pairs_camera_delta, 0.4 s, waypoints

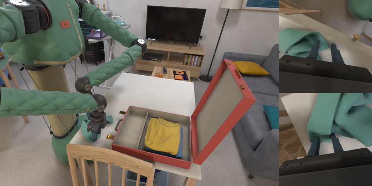R -224 221 818, -15 83 54, 23 -50 84, 34. L -289 140 931, 5 87 49, 6 -49 87, 34. Base. Camera 668, 3 -82 -57

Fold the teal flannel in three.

R: position x=-3 y=+8 z=-7 rotation rx=+0.4 ry=+0.2 rz=-0.2 grip=-12 | L: position x=+0 y=+8 z=-8 rotation rx=+0.1 ry=+0.0 rz=+0.1 grip=-11 | base forward=+0 left=+0 turn_left=+0.0
